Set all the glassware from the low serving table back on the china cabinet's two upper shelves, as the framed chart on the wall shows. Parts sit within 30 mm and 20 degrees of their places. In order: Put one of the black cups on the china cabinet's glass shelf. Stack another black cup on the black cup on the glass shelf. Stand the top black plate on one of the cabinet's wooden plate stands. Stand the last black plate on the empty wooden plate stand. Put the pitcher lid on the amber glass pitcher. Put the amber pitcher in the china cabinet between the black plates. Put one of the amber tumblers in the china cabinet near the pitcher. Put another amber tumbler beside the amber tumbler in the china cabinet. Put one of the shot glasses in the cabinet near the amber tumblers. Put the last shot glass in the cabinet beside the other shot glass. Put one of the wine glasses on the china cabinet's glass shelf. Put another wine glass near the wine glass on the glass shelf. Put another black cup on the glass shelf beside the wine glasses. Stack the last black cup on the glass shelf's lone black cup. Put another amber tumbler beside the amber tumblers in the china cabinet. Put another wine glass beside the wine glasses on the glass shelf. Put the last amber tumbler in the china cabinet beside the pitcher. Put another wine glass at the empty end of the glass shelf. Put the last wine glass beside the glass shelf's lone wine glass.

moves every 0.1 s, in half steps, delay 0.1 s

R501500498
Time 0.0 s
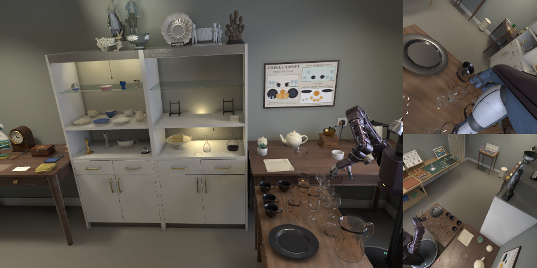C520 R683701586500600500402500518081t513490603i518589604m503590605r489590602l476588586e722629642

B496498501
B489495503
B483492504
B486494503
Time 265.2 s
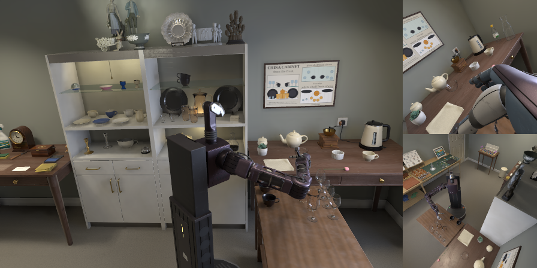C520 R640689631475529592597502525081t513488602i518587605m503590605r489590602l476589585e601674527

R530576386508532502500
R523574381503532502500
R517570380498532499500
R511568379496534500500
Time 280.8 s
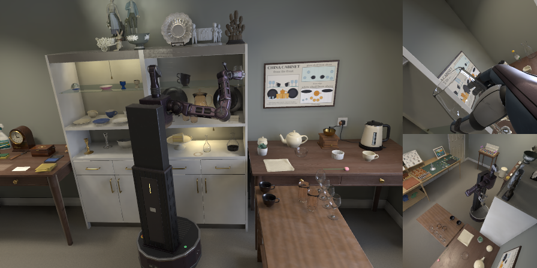C520 R563574757513513598599501487056t512506606i517578607m503572606r490573602l477574592e529628681

R499502627
R509502631
R511502632
R512500630e504414572
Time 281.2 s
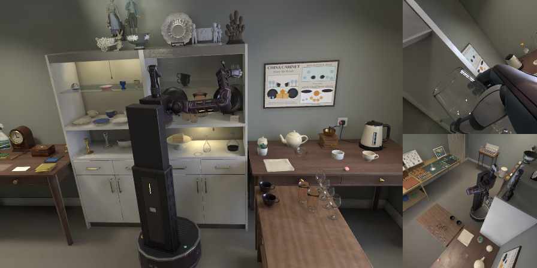C520 R563575783510513599599502489056t513506606i517578607m503572606r490573602l477574592e531613687

R512498630
R513500631
R512500630
R512500630
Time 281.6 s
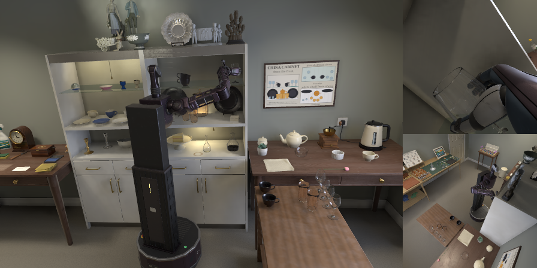C520 R566576809510513599599502489056t513506606i517578607m503572606r490573602l477574592e531596703

R512498630
R512498625
R509502614
R507504595
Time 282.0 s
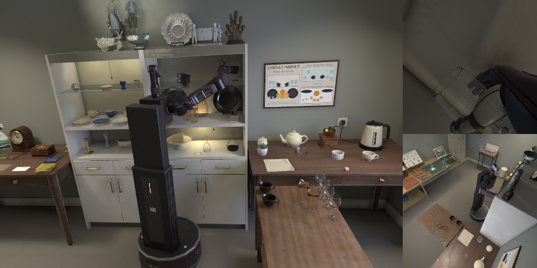C520 R568576834510513599599502490056t513506606i517578607m503572606r490573602l477574592e526587727

R503514558
R500522523
R502516501
R500504496
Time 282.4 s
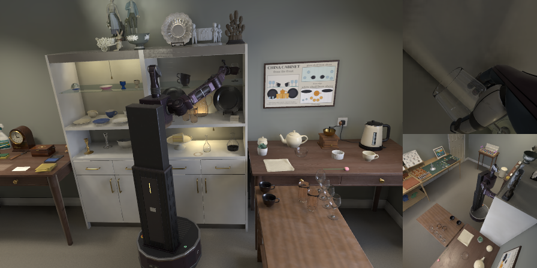C520 R569580845510513599599502489056t513506606i517578607m503572606r490573602l477574592e521588742

Rt499526497i498488501m502486497
hold
hold
R499500497t499513500i499494501m500493499
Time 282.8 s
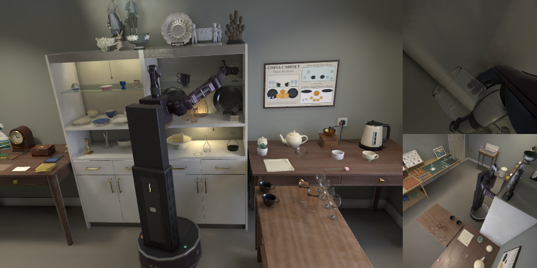C520 R569580845510513599599501489056t514506606i517578607m504572606r490573602l477574592e521588742

Rt500499500i500499500m499500500
Rt500498500i500502500m499502500r500502500l500502499
Rt500497501i500503500m500504500r500505500l500504499
Rt500492499i500508497m500514499r500512500l500510496
R497496494t499490498i500510496m500514500l500510496
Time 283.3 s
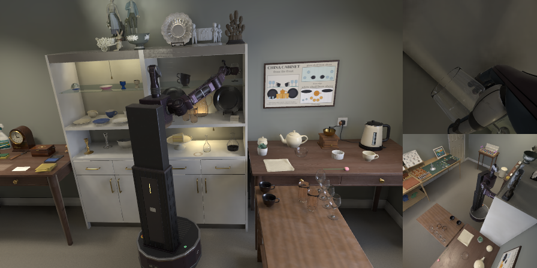C520 R570580845511513599599502489066t514500606i518582606m503575606r489577602l477577591e521588742

R495492476t499489497i500513495r500508500l500508496
R491486453t499494499i500508497r500505500
R487482423i500501500r500503500
R485480403t500501500i500497501
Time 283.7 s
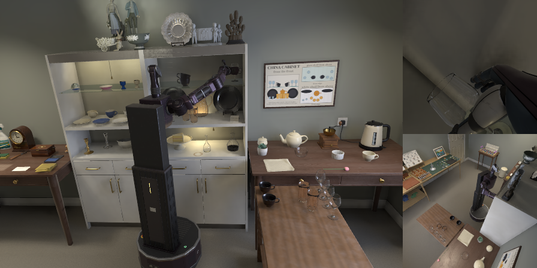C520 R569579839511513599599502489081t513490604i518590604m503588606r489588602l477585588e523587737

R484486386e534520388
R483492376e531536381
R482496369e525550378
R483498367
